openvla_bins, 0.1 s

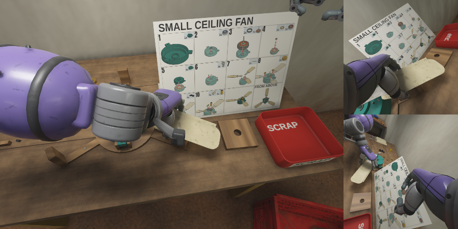R 273 -188 326, 0 58 82, -87 -40 28, 16, tips 17 25 106, 17 69 108, 6 44 74, -10 40 66. L 4 21 437, 12 54 83, -35 81 -48, 62, tips 16 -8 125, 21 -88 125, 4 -82 125, -13 -80 122. Base. Head -9 55. Camera 479, 0 -58 -82

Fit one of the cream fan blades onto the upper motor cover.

128 128 128 128 128 128 43 128 128 128 128 128 128 128 128 128 128 128 128 128 128 128 128 128 128 125 128 128 128 128 128 128 128 128 128 128 128 128 128 128 128 128 128
